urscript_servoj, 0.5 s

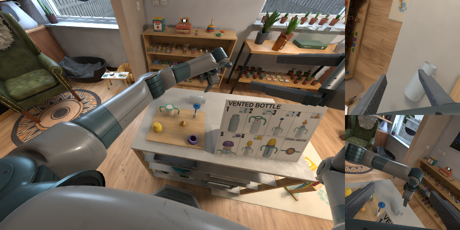R joints 47 37 5 143 -99 91 4, 511 -182 434, 62 71 -32, 78 -56 27, 128. L joints 76 0 -68 60 -137 90 -5, 815 -25 136, 41 9 -91, -76 -51 -40, 74. Torso joints 682. Base. Camera 130 17 622, 61 16 -78, 25 -97 0
servoj([0.8203, 0.6427, 0.0801, 2.4924, -1.7318, 1.5908, 0.0646]) # right
rq_move(0) # right
servoj([1.3226, -0.0030, -1.1923, 1.0427, -2.3865, 1.5791, -0.0951]) # left
rq_move(108) # left
set_torso([0.682])
set_base([0.000, 0.000, 0.0000])

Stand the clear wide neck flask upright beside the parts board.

servoj([1.3530, -0.0280, -1.3009, 1.0130, -2.3071, 1.6683, -0.4222]) # left
set_base([0.000, 0.000, 0.0003])
